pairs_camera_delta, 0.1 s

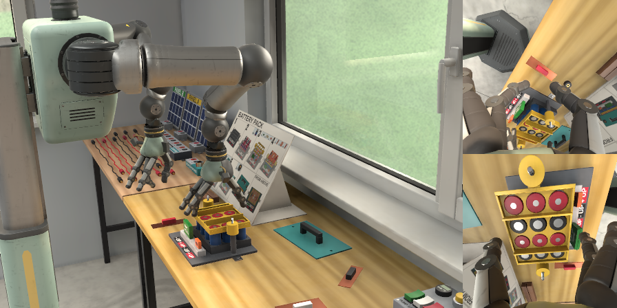R -36 152 1693, 4 96 29, -93 14 -34, 126, tips 0 -76 145, 23 102 129, 0 74 147, -23 103 129. L -227 83 1832, 4 96 29, 61 -26 75, 33, tips 0 26 144, 23 -102 129, 0 -25 146, -23 -103 129. Base. Camera 754, -4 -95 -29

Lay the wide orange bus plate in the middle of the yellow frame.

R: position x=+0 y=-3 z=-1 rotation rx=-0.1 ry=+0.0 rz=+0.0 thumb thumb_x=+0 thumb_y=+0 thumb_z=+0 index index_x=+0 index_y=+0 index_z=+0 middle middle_x=+0 middle_y=+0 middle_z=-1 ring ring_x=+0 ring_y=+0 ring_z=+0 | L: position x=+0 y=+0 z=+0 grip=+1 thumb thumb_x=+0 thumb_y=+0 thumb_z=+0 index index_x=+0 index_y=+0 index_z=+0 middle middle_x=+0 middle_y=+0 middle_z=+0 ring ring_x=+0 ring_y=+0 ring_z=+0 | base forward=+0 left=+0 turn_left=+0.0
